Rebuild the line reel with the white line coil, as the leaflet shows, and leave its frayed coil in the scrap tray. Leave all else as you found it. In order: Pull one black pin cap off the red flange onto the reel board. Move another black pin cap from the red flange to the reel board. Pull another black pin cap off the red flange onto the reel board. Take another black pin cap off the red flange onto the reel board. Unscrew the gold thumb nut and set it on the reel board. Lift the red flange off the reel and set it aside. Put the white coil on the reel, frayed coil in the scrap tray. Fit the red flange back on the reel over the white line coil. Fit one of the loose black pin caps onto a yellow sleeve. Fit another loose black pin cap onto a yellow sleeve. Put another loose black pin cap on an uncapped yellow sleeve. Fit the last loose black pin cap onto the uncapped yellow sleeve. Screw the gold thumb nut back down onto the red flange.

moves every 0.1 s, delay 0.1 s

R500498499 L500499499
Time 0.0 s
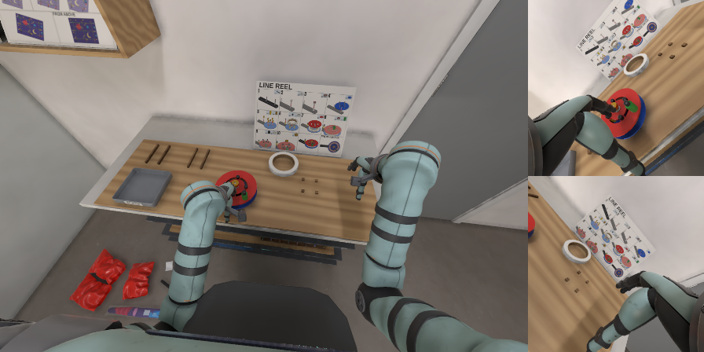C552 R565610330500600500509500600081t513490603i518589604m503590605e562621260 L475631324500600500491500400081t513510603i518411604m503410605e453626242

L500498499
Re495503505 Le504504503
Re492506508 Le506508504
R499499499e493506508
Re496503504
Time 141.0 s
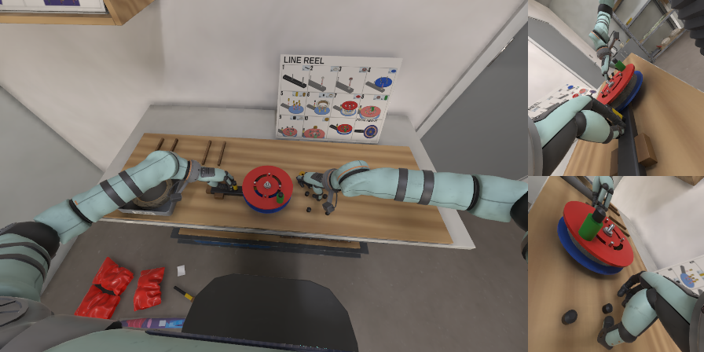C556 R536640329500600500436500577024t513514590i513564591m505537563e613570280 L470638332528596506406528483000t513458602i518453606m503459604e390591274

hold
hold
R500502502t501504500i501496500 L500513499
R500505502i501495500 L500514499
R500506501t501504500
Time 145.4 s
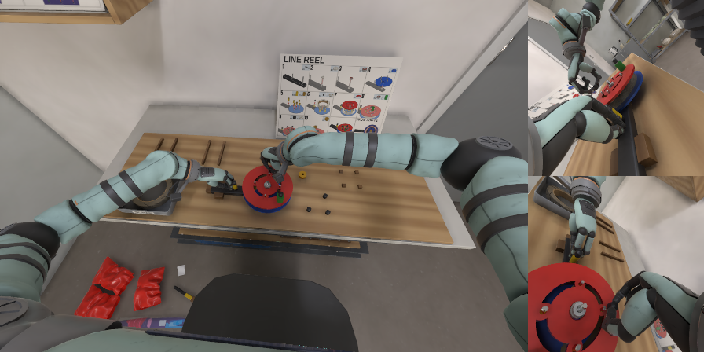C556 R505624340500600500435500576004t515526590i515547592m505538553e589564298 L470637332528596506406529483000t513457602i518453606m503459603e390591273

hold
hold
R499502501502500501500
R498504501504500501500
R498505500
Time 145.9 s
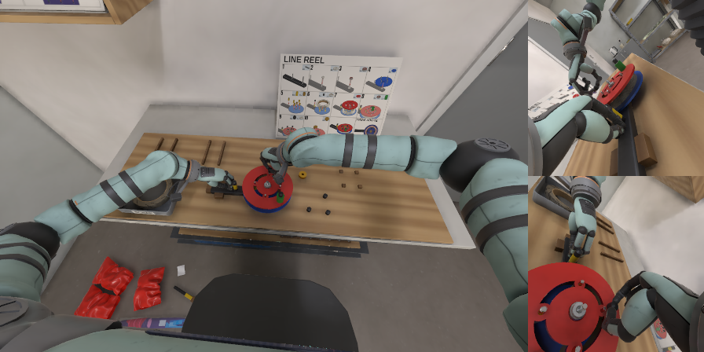C556 R505625341499600502435498576004t515526590i515547592m505538553e589565298 L470637332528596506406529483000t513457602i518453606m503459603e390591273

R499506500
R500505501
R500504501
R500504501
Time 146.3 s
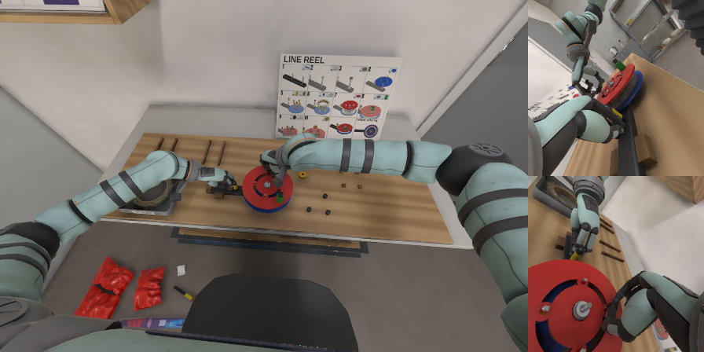C556 R505627341499600503435497576004t515526590i515547592m505538553e588567298 L470637332528596506406529483000t513457602i518453606m503459603e390591273

R501503501
hold
hold
R500500501
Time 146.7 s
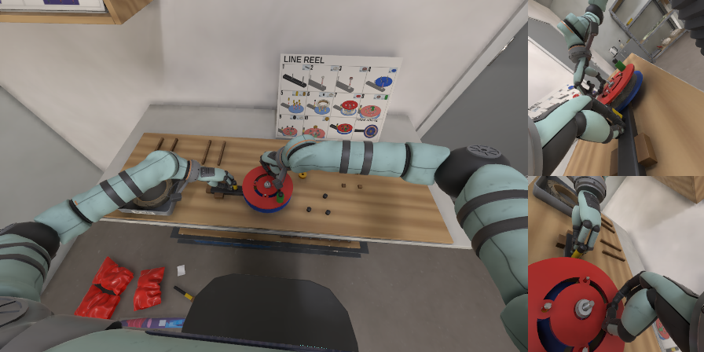C556 R505629341499600504435497576004t515526590i515547592m505538553e588568297 L470637332528596506406529483000t513457602i518453606m503459603e390591273

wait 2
R500502500t501508497i502492495
R500503501t502514494i503487491m500500501
R500504502498500500500t502518491i503483487
R500505502497500500500i503483487m500500499
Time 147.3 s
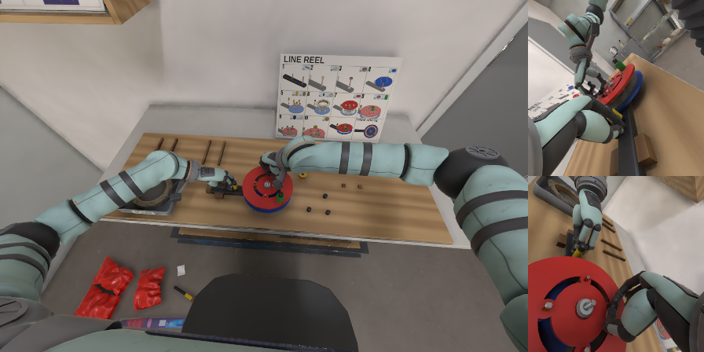C556 R505629341499600504435497576004t515526590i516547592m505538553e588569297 L470637332528596506406529483000t513457602i518453606m503459603e390591273

R500505502497500501500t502519490i504482487m500500499
R501506502497500501500
R501508502498500500500
R501508502
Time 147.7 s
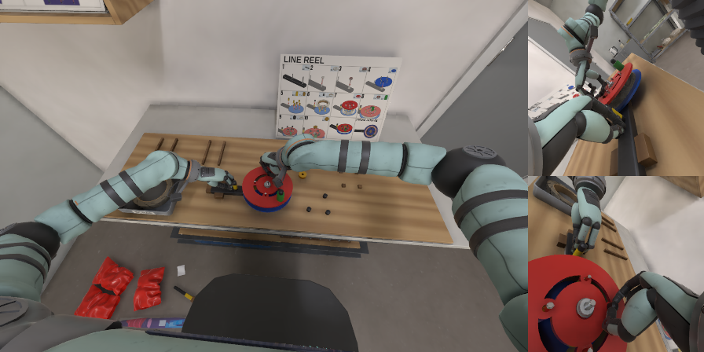C556 R505631341498600499435499576004t515526590i515547592m505538553e587569298 L470637333528596506406529483000t513457602i518453606m503459603e390592274

R501509502
L500515500
R501504500i504483488
R501500499502500499500
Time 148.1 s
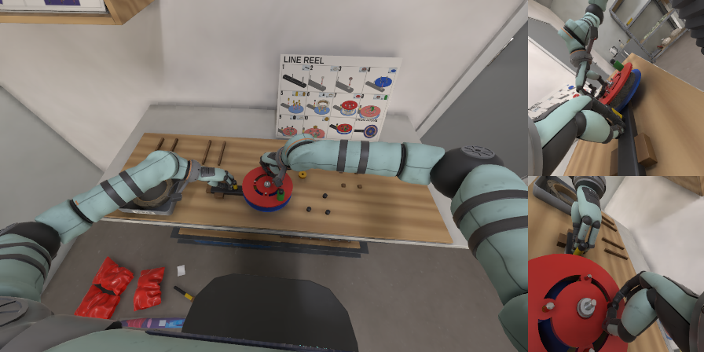C556 R504631342498600499435499576004t515526590i515547591m505538553e587569298 L470637333528596506406529483000t512457602i518453606m503459603e390592274

R500497499505500499500
R500495498506500499500
R500496499
hold
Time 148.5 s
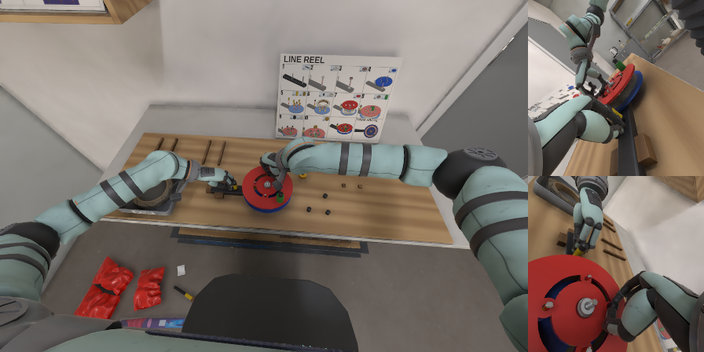C556 R505630340500600505435496576004t515526591i515547592m505538553e588570297 L470637332528596506406529483000t513457602i518453606m503459603e390591274

hold
R500499501500500500500
hold
hold
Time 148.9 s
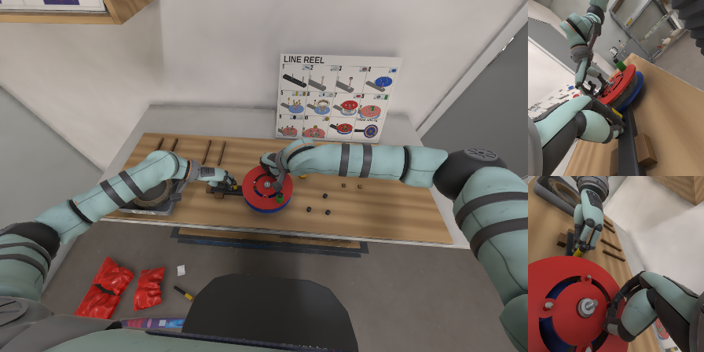C556 R505629340500600506435495576004t515526591i515547592m505538553e588570297 L470637332528596506406529483000t513457602i518453606m503459603e390592274

Rt501510495i502490495
R500499501500499500500t499500500i500499500
Rt500499500i500501500
Rt500498500i500502499
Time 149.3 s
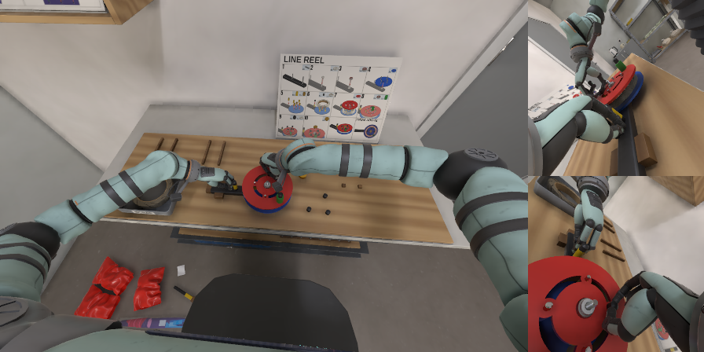C556 R505629340500600506435495576004t515526591i516547592m505538553e588570297 L470637332528596506406529483000t513457602i518453606m503459603e390592274

Rt500498499i500502499
R500497501t500497499i500502499
R500483501t499492501i498510500m500499503e501486503
R502470500499501500500t499489501i498514500m500499506e505477504
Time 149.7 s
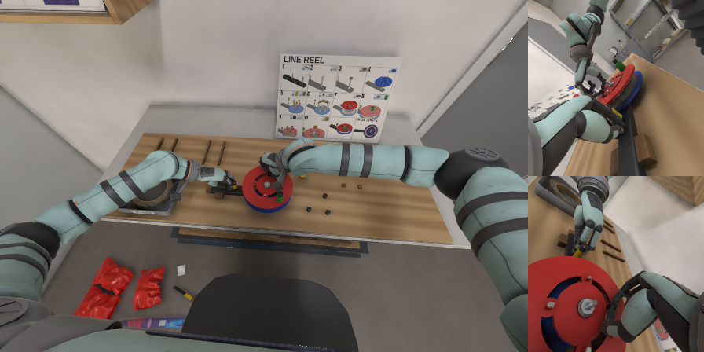C556 R505629340500600506435495575008t515523590i515550592m505538553e588569297 L470637332528596506406529483000t513457602i518453606m503459603e390592274

R513470491498501500500t499492500i498513500m500499506
R525477482t499497499m500500505
R533487475498500500500m500500504
R538497471497500500500
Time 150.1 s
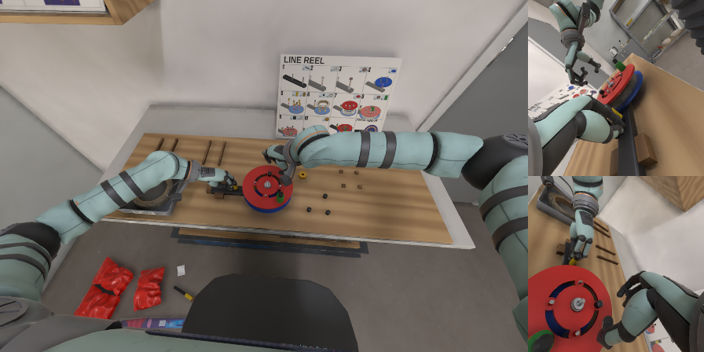C556 R510617336499600506435495576024t514514591i513564592m505536559e596560296 L470638333529596506406529483000t513457602i518453606m503459603e390592274

R539501470497500499500
R539502470497500499500
R536510472497500500500m500500501
R531520476497500500500
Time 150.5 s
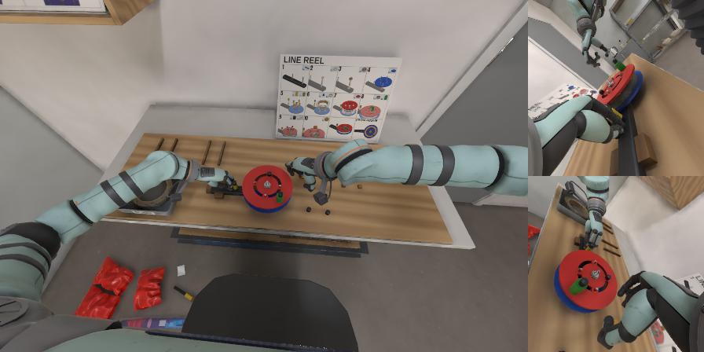C556 R527616322500600503435498576024t513514590i513565592m505536562e612557284 L470638333529596506406529483000t513457602i518453606m503459603e390592274

R519531486
R507538495
R501536500
R500530501e495518499
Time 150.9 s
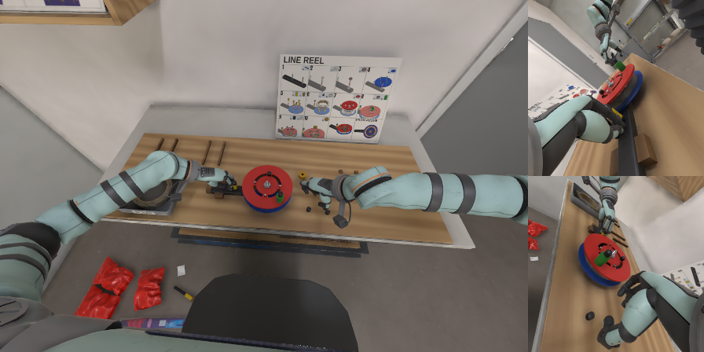C556 R536629315499600501435499576024t513514590i513565592m505536563e619564276 L470638333528596506406529483000t513457602i518453606m503459603e390592274

R500523501
R499516501
R500508501
R500502502
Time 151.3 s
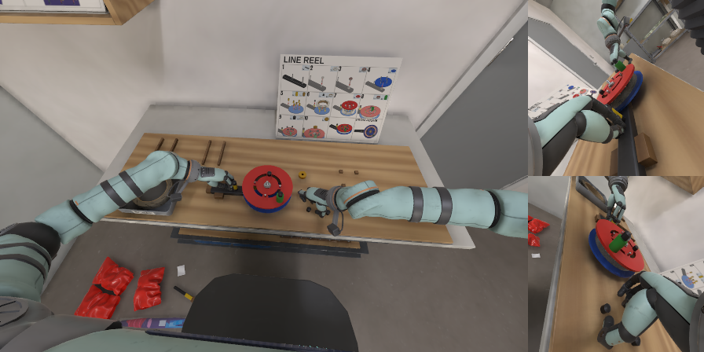C556 R536640315500600500435500576024t513514590i513565592m505536563e617571275 L470638333528596506406529483000t513457602i518453606m503459603e390592274

hold
hold
hold
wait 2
R500503502t501504500i501495500
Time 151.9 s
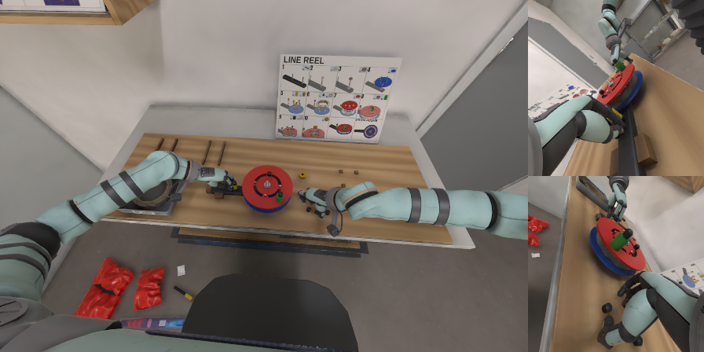C556 R536640315500600500435499576024t513514590i513565592m505536563e617571275 L470638333528596506406529483000t513457602i518453606m503459603e390592274

R500506504
R499506503i501495500
R499506502t500502500i500495500
R500505502i500495500
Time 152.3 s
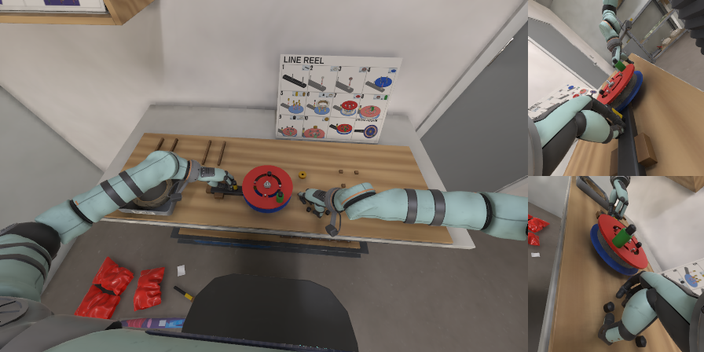C556 R536642316500600500435499576018t514518590i514560592m505536563e616572275 L470638333528596506406529483000t513457602i518453606m503459603e390592274

R500504501t500502500i500495500
R500503501t501503500i501495500
Rt501504500i501495500
Rt501504500i501495500
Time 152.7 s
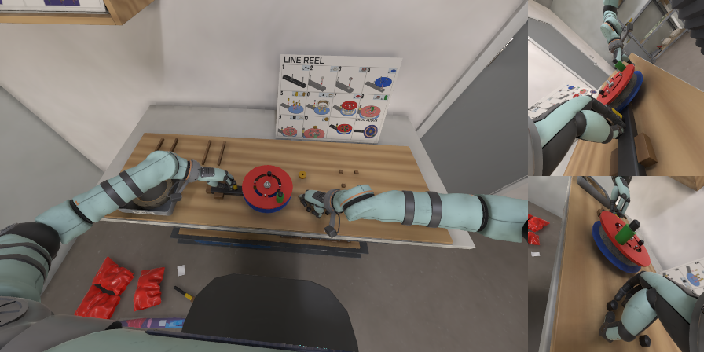C556 R536644316500600500435499576012t514520591i515554592m505536563e616574275 L470638333528596506406529483000t513457602i518453606m503459603e390592274

Rt500504500i500495500
Rt500503500i500495500
Rt500503500i501495500
Rt500501500i500498500
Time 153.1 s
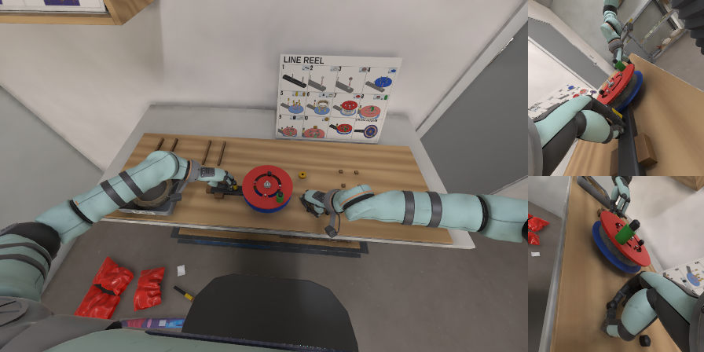C556 R536644316500600500435499576005t515525591i515549592m505536563e616574275 L470638333528596506406529483000t513457602i518453606m503459603e390592274

Rt500501499i500498498m500500499
Rt500504498i500496497m500500498
R500499501t500506497i501494496m500500497
R500490501i501495497m500500497
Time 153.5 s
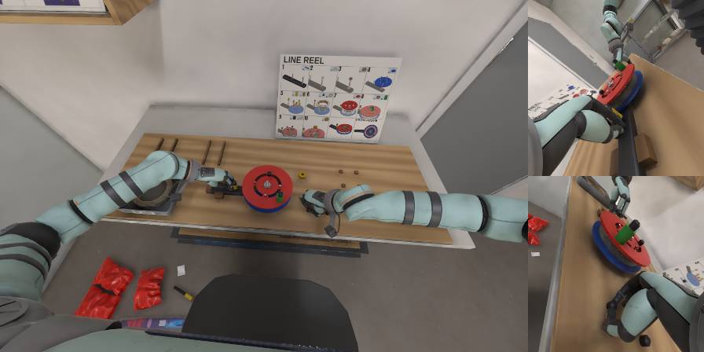C556 R536644316500600500435499576004t514525590i515547591m505536561e616574275 L470638333528596506406529483000t513457602i518453606m503459603e390592274

R499478501t501506498i501493497m500500497
R499466502m500500497
R499457502
R496454503m500500497
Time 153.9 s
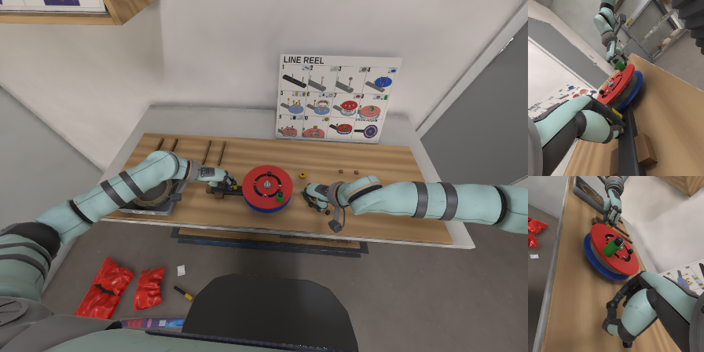C556 R536632316500600501436499576003t515526590i515547592m506536558e618568276 L470638333528596506406529483000t513457602i518453606m503459603e390592274

R490457505e497469512
R476470510
R463484516m500500498
R457493519
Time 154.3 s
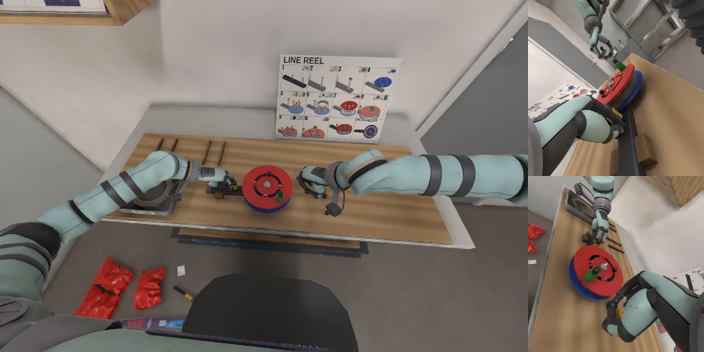C556 R528617319500600501436499576003t515526590i515547592m506536555e615557282 L470638333528596506406529483000t513457602i518453606m503459603e390592274

R455498519
R455500519m500501499
R456500519500500500500
R459501517
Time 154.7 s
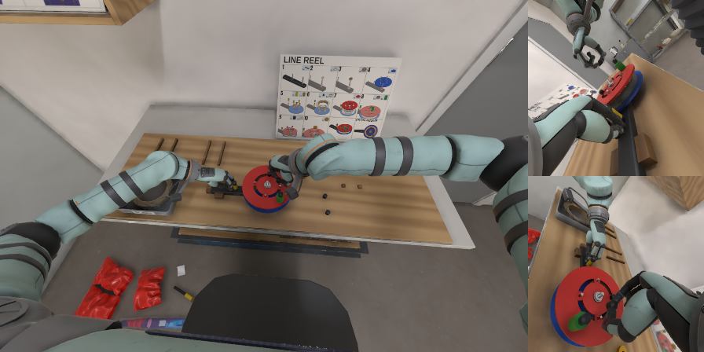C556 R509616327500600500435500576003t515526590i515547592m506537553e598559295 L470638333528596506406529483000t513457602i518453606m503459603e390592274

R463504515
R474511512
R485517508
R493518504
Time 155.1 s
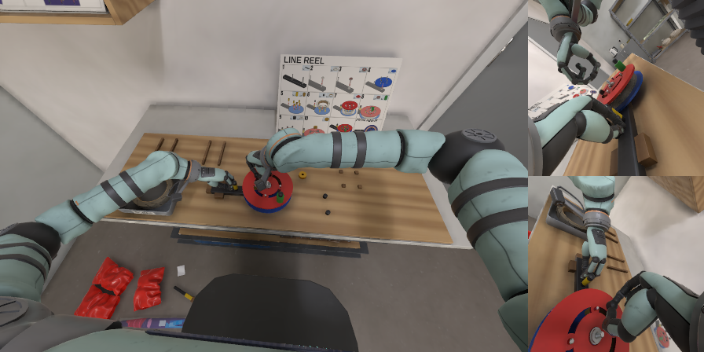C556 R495619332501600499435501576004t515526590i515547592m506537553e583563301 L470638333529596506406529483000t513457602i518453606m503459603e390592274

R498515502
R501509502
R501503501
hold
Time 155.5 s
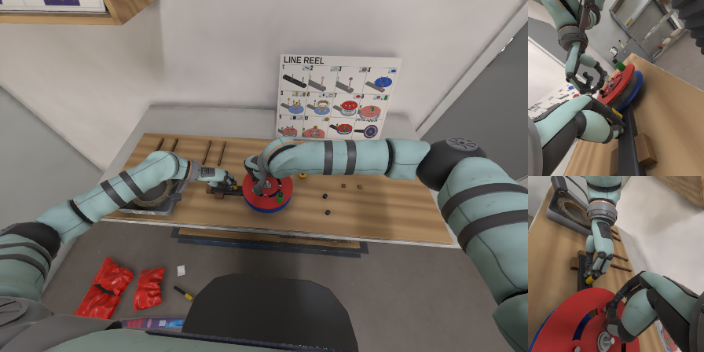C556 R493625333500600500435500576004t515526590i515547592m506537553e580567301 L470638333528596506406529483000t513457602i518453606m503459603e390592274

hold
hold
R501503502501500500500
R501506503502500500500
R500506502
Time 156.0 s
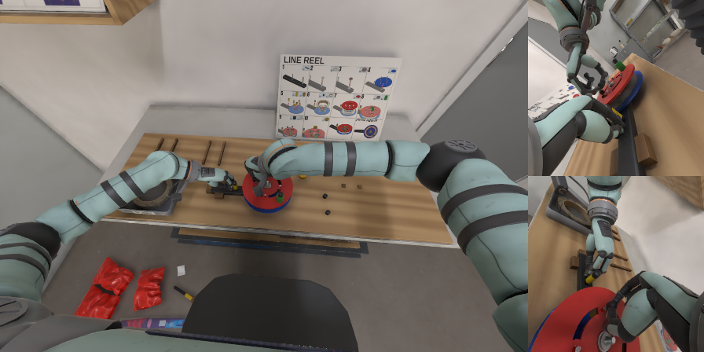C556 R494626333500600501435499576004t515526590i515547592m506537553e580568300 L470638333529596506406529483000t513457602i518453606m503459603e390592274

R500506501
R500505501
R500504501
R501504501
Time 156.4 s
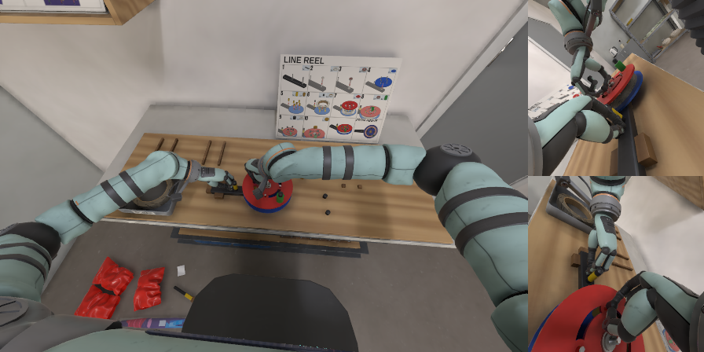C556 R493628333500600502435499576004t515526590i515547592m506537553e580570300 L470638333529596506406529483000t513457602i518453606m503459603e390592274

R501504501
hold
hold
Rt501505498i501495497
